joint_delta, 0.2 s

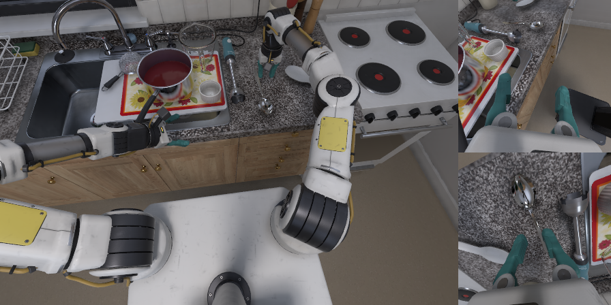R joints 33 82 80 51 105 -89 -158, 610 -228 135, -3 3 -100, 9 100 3, 24. L joints 87 48 77 146 36 10 40, 380 93 166, 42 -68 -60, -90 -24 -35, 72. Torso joints 761. Camera 6 -8 733, 44 -6 -89, -13 -99 0

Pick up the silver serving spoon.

R482525481480473537457500 L500500500500500501500500
